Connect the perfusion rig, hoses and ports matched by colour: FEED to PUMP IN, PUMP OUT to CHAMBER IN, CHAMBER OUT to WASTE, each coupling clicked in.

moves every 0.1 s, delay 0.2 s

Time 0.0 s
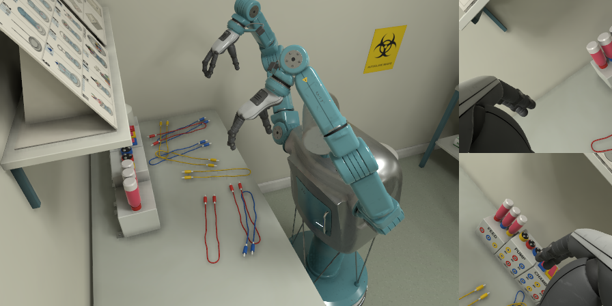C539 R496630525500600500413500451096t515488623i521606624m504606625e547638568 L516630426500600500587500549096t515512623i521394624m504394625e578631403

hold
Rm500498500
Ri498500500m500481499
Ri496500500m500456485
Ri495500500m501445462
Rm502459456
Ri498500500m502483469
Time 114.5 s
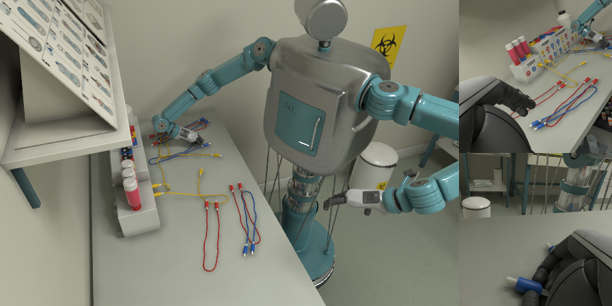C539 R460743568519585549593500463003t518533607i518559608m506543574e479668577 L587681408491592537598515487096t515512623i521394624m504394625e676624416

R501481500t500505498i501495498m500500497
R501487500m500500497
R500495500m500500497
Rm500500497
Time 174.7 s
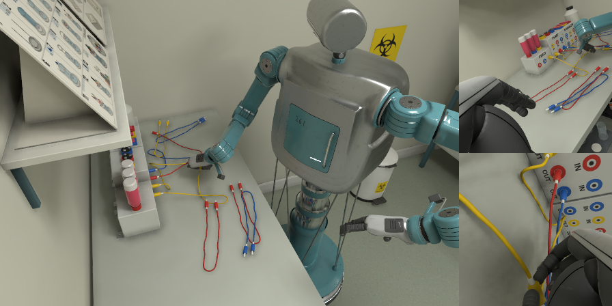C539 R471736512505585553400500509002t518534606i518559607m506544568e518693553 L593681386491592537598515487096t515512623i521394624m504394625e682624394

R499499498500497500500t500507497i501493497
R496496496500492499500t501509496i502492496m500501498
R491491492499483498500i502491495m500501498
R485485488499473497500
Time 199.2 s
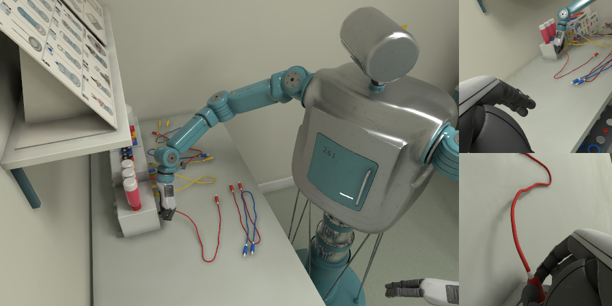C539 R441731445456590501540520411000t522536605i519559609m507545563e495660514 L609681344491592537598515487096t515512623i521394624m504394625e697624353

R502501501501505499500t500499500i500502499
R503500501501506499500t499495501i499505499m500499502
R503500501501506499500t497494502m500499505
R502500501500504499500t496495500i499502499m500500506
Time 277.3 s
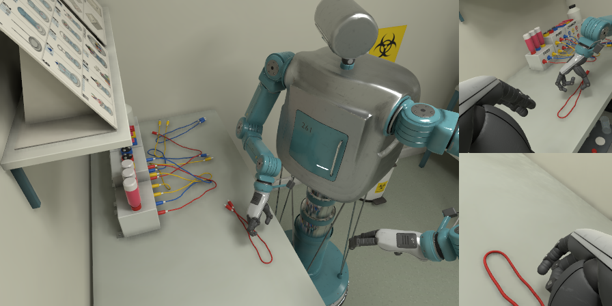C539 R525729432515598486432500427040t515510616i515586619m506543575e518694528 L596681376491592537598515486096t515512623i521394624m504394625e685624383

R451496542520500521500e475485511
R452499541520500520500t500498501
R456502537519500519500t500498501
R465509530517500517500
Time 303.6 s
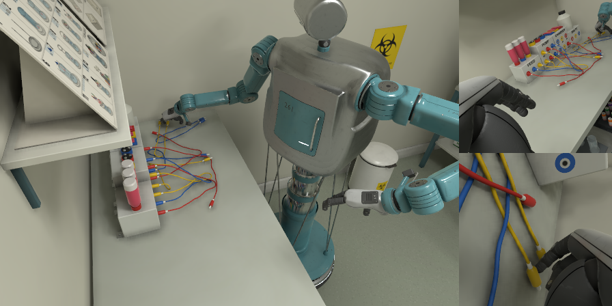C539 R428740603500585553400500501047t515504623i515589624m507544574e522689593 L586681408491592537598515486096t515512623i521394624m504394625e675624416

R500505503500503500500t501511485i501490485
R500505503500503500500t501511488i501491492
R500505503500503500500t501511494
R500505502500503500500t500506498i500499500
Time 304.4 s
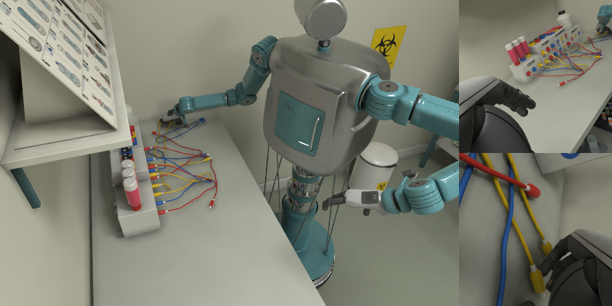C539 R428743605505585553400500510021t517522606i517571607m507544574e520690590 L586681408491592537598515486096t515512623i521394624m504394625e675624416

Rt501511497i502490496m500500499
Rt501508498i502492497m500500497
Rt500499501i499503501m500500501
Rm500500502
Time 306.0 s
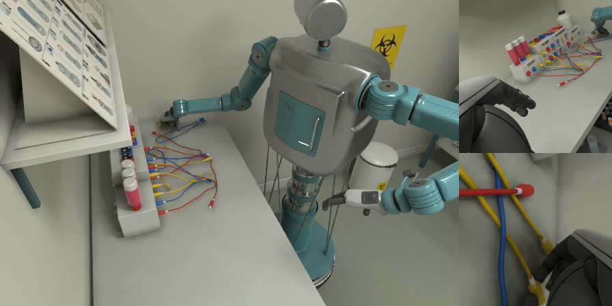C539 R428743603516585550405500530006t517531606i518560608m506544574e514692582 L586681408491592537598515486096t515512623i521394624m504394625e675624416

R500495500t500499500i500499500
R500489501t501503498i501497498m500500499
R500483501t501508495i501493495m500500497
R500481500t501505497i501495497
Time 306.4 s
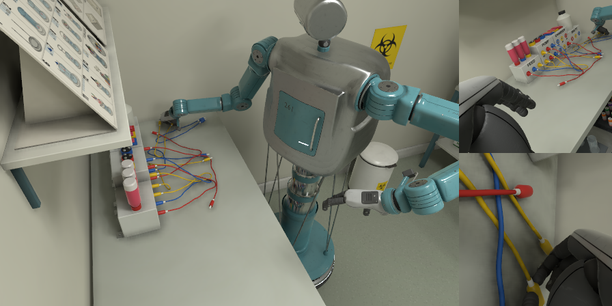C539 R428741603516585550405500530004t517532607i518558608m506544574e515692583 L586681408491592537598515486096t515512623i521394624m504394625e675624416

R500487500i501495498m500500497
Rt500504499m500500497
Rm500500497
Rm500500497
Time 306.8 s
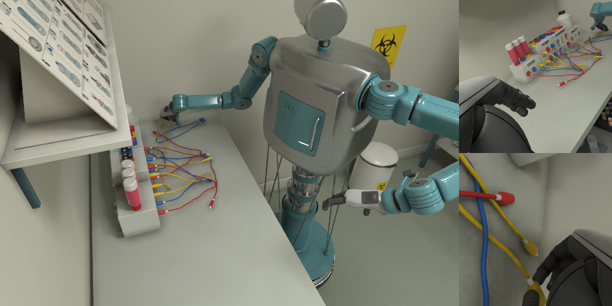C539 R428736603516585550405500530002t518534606i519558608m506544571e515691584 L586681408491592537598515486096t515512623i521394624m504394625e675624416

hold
R499498496500497500500t500507497i501492496m500500497
R499496490499492500500t501508496i502491495m500500497
R500493481499484499500t501509496i502490495m500500497
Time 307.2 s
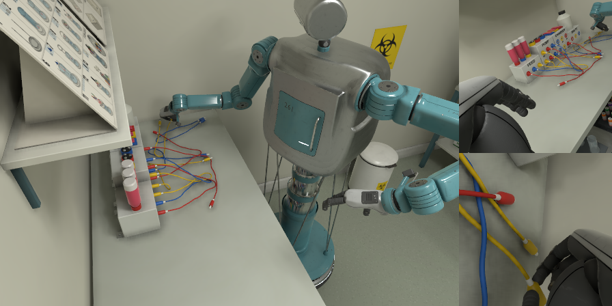C539 R428736603516585550404500529002t518534606i518558608m506544567e515691584 L586681408491592537598515486096t515512623i521394624m504394625e675624416

R500489470498475497500m500501498
R499485462497467496500m500501498
R499483458497463495500t501510495i502490494e505486527
R499484455498461494500t501512494i502488493e498482529
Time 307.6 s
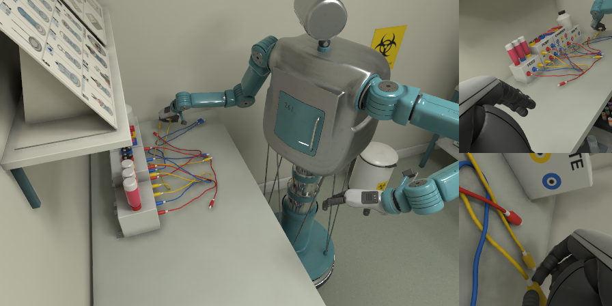C539 R427731592501586551400504496002t518534606i519557608m506545563e519690590 L586681408491592537598515486096t515512623i521394624m504394625e675624416

R499484454499461494500t501514492i502486491
R499487454499461494500t502516492i503484490
R499490454500461494500t502517490i503483488
R499496453501461494500t503519490i503482487
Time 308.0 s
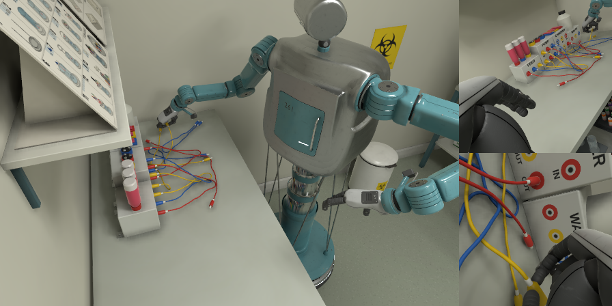C539 R426725573481587545418511444002t517534606i520557608m506545563e516682600 L586681408491592537598515486096t515512623i521394624m504394625e675624416

R499501452501461494500
R499504452502461495500
R499505452503462496500
R497507455503462496500e466489483
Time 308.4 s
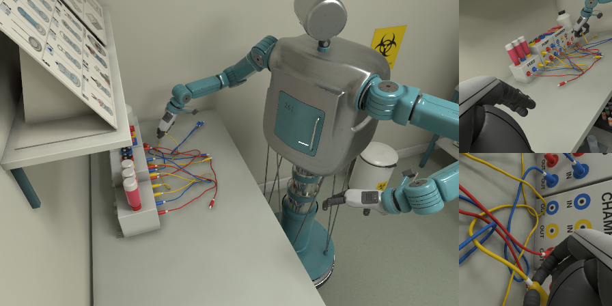C539 R425725552465588533462519409001t517535606i518557608m506545563e504673604 L586681408491592537598515486096t515512623i521394624m504394625e675624416

R494509460503462496500e468495476
R489512469503466497500
R485515479503472499500
R485515487502481499500
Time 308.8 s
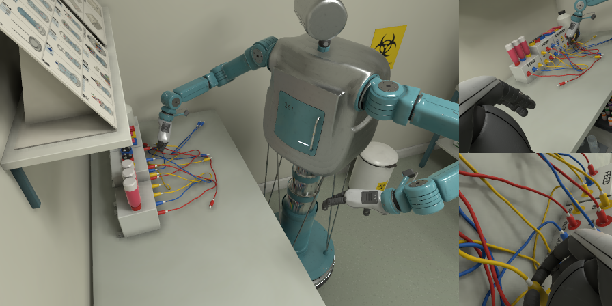C539 R423728536457589518508524403001t517535606i518557608m506545563e494670598 L586681408491592537598515486096t515512623i521394624m504394625e675624416

R488511493501490500500
R493507497
Rt502516491i504483488
R499500500500500500500t502512494i503486491m500501499
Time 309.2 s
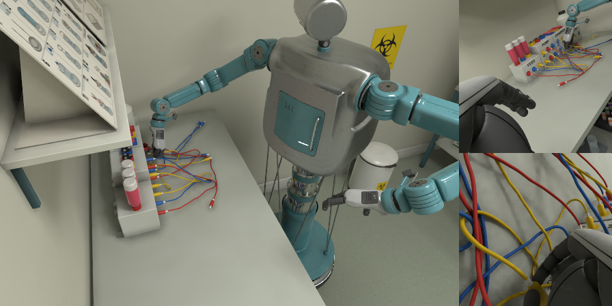C539 R417734531455589510531526409001t517535606i518557608m506545563e486671586 L586681408491592537598515486096t515512623i521394624m504394625e675624416

Rt501508497i502490494
R500500500t501507497
Rt501508497
hold
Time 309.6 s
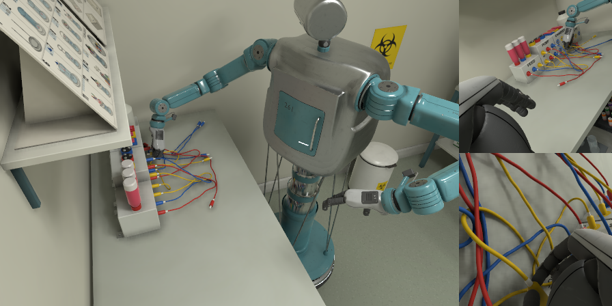C539 R417734531455589510531526409002t517534606i518557608m506546562e486671586 L586681408491592537598515486096t515512623i521394624m504394625e675624416

hold
R497500499501505496500
R494501498502509493500
R495501498502507494500
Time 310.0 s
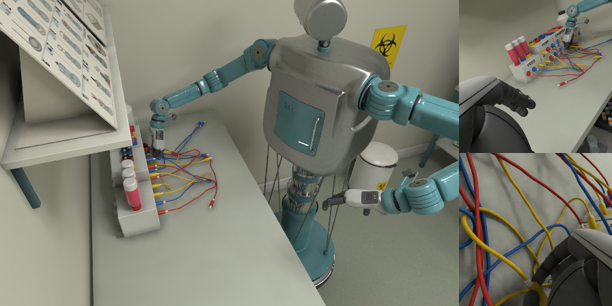C539 R417734531457589511529526408002t517534606i518557608m506546562e486671585 L586681408491592537598515486096t515512623i521394624m504394625e675624416

R497500499
R499500500
hold
hold
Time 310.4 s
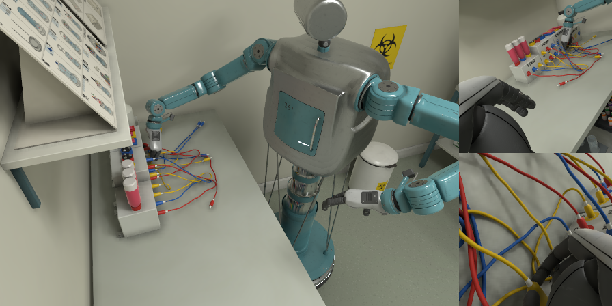C539 R416734530462591516525526407003t517534606i518557608m506546562e484671582 L586681408491592537598515486096t515512623i521394624m504394625e675624416

hold
R500499500501497496500
R501499500503494493500
R501499499502495494500
hold
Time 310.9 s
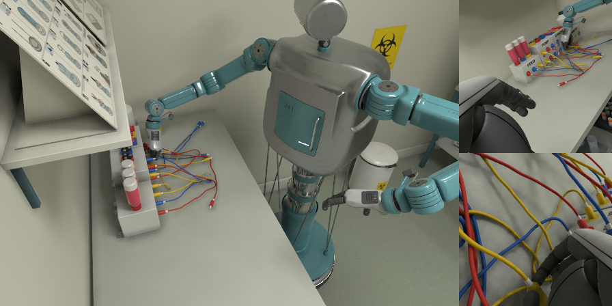C539 R416734530465592516528526408003t517534606i518557608m506546562e483671581 L586681408491592537598515486096t515512623i521394624m504394625e675624416

hold
hold
hold
R499500500500499499500
R497500500
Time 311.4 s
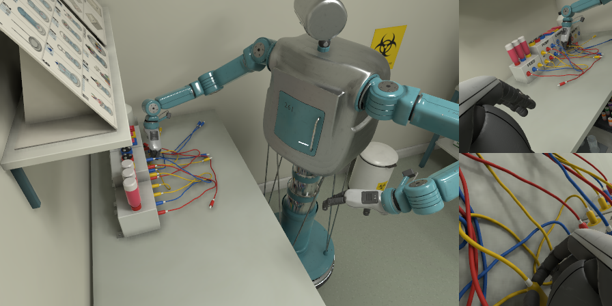C539 R416734530468593516532526409003t517534606i518557608m506546562e481670578 L586681408491592537598515486096t515512623i521394624m504394625e675624416

R496500499
R495500498
R495499498
R496499498i502489492m500499501
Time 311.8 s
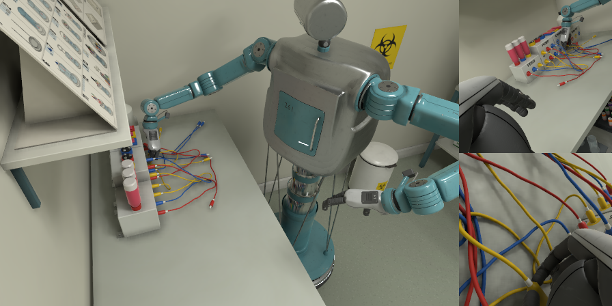C539 R415734530469594515533526409003t517534606i518557608m506546562e480670576 L586681408491592537598515486096t515512623i521394624m504394625e675624416

Rt501511495i503487491
Rt501513494i503486490
Rt502515493i504484489
Rt502517491i504483487
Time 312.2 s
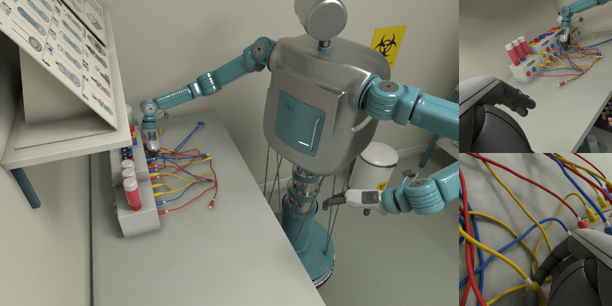C539 R415734530469594516534526410002t518534606i518557608m506545563e479669575 L586681408491592537598515486096t515512623i521394624m504394625e675624416

Rt502520489i505480485
R495499500500500501500t503527482i507475477
R492498499499500502500t503528481i507474476
R490497498t503528481i507473476
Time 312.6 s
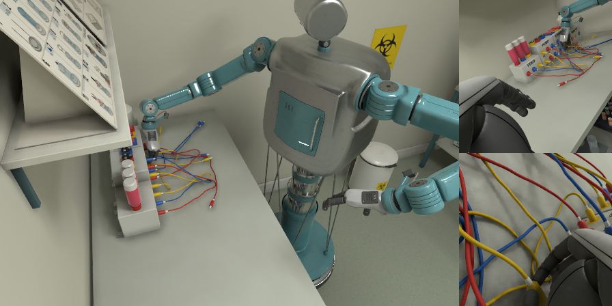C539 R415734530469594516534526410002t519534606i518557608m506545563e479670575 L586681408491592537598515486096t515512623i521394624m504394625e675624416

R489496498
R488495497500500502500t503527482i507473475
R486495496
R484495495t502527480i506473478
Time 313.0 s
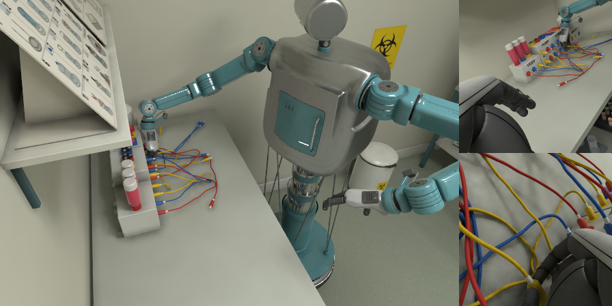C539 R413734530468594515534526410000t519536606i519557608m506545563e479669573 L587681408491592537598515486096t515512623i521394624m504394625e675624416

R484494495
hold
hold
R491496497
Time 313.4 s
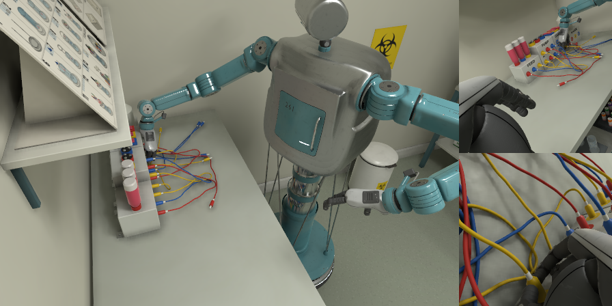C539 R412734529467593515535527410000t522537605i519558608m506545563e478669571 L587681408491592537598515486096t515512623i521394624m504394625e675624416

R496498499
R499499500
R501499500
hold
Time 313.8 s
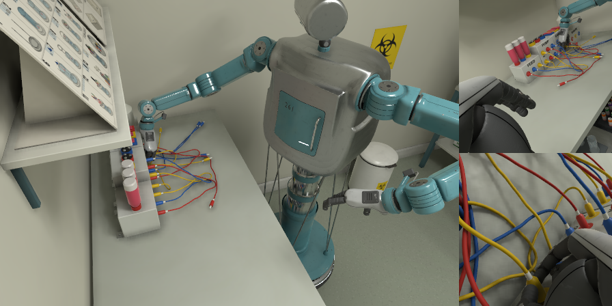C539 R411734529466593515534527410000t522537605i519558609m506545563e478669572 L586681408491592537598515486096t515512623i521394624m504394625e675624416

hold
R498499499t501523484i506475481
R497499499t500510494i502488493
Rt500499500i500499500
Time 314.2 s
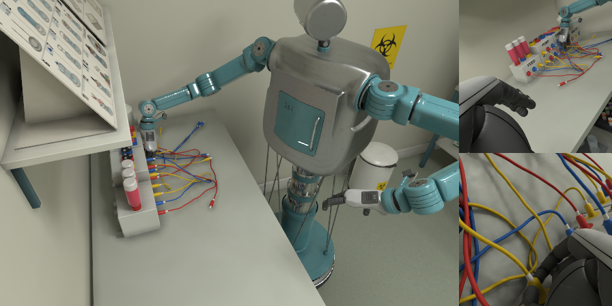C539 R412734529466593515534527410000t521537605i518558609m506545563e479669573 L586681408491592537598515486096t515512623i521394624m504394625e675624416

R499499500i500501500
R505496502t499499500i500501500
R512491504t499499500i500501499
R519482507t500496501i500504499
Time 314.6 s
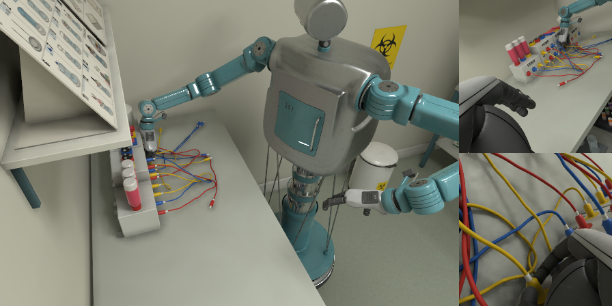C539 R412734529466593515534527410003t521535606i518560610m506545563e479669574 L586681408491592537598515486096t515512623i521394624m504394625e675624416

R522477508t499494501i500506498m500499505
R515484505t498496500i500505499m500498507
R506495502t498498500i500502500m500498508
Rm500500506
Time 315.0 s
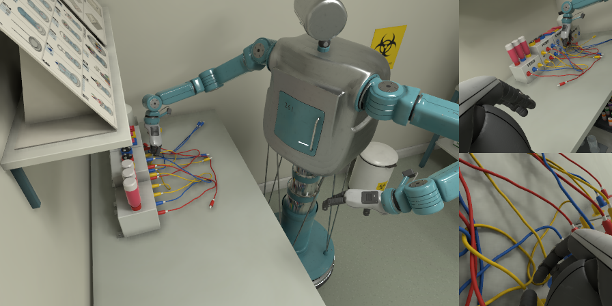C539 R419726532466593515533527410009t520530606i518564608m506544565e482668585 L586681408491592537598515486096t515512623i521394624m504394625e675624416

Rt499500500m500501504
Rm500501503
R502498500t499494501i499505500
R506494501t498489501i498511499
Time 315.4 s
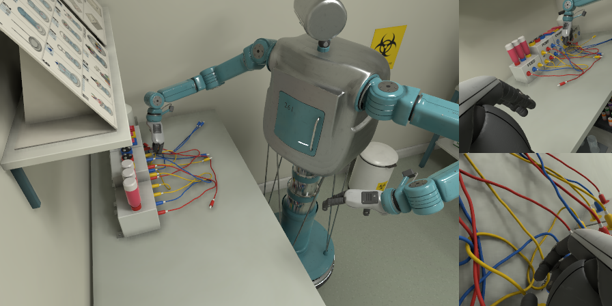C539 R420726532466593515533527410010t518529606i518566608m506543573e483668585 L586681408491592537598515486096t515512623i521394624m504394625e675624416

R511489506499505500500t497485505i497515504
R518484511498511501500t497484512i498517513
R521484519497520502500t499487515i499513515
R522488528496528503500e532495540
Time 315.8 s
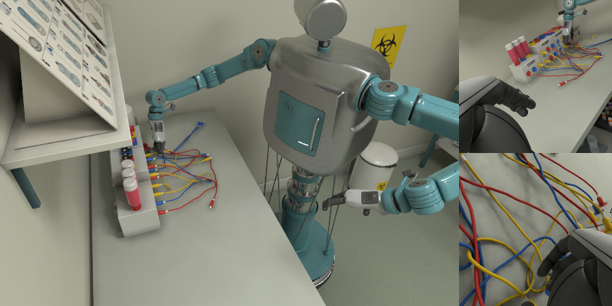C539 R422724533467593515531526409026t516519608i516576609m506544574e484667589 L586681408491592537598515486096t515512623i521394624m504394625e675624416

R521493539495534504500e545506537
R521497550496538505500t500498501e556513533
R521500558497541506500e563517525
R521501561498542507500e566520515
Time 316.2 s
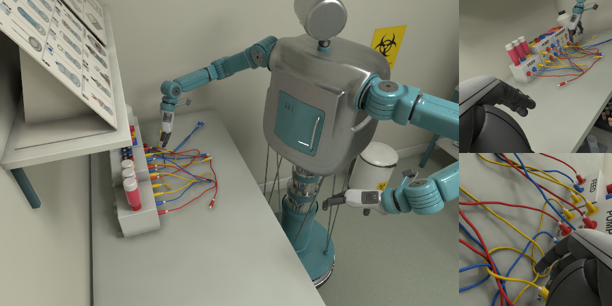C539 R431718544470593522495521402046t515506623i515589624m506544574e497665605 L586681408491592537598515486096t515512623i521394624m504394625e675624416

R521503562499542507500e563517508
R521506562500542507500
R521508561502542507500
R522511560503543507500
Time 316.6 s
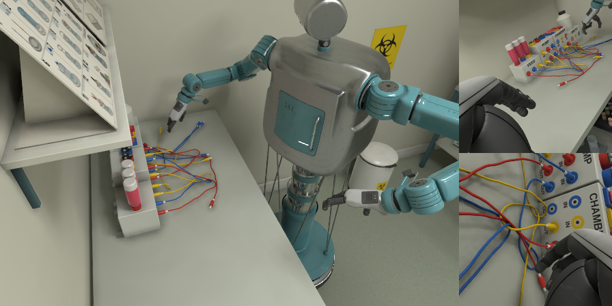C539 R441718573479591535433513426047t515504623i515589624m506544574e529674612 L586681408491592537598515486096t515512623i521394624m504394625e675624416

R522513558504543506500
R521515556505543506500
R519517551505541505500
R515521540505536504500
